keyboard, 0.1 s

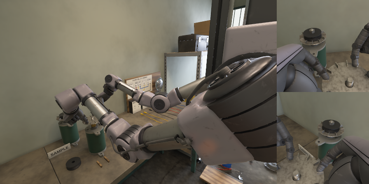R -271 339 730, -9 87 -49, -94 9 34, 11, tips 16 28 124, 22 63 125, 5 45 63, -12 43 55, -28 40 51. L -312 339 643, 33 87 37, 84 -9 -53, 11, tips 16 -28 124, 22 -63 125, 5 -45 63, -12 -43 56, -28 -40 51. Base. Camera 556, -2 29 96, 100 6 0

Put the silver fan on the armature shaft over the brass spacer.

R> f2 x11 L> f2 x11
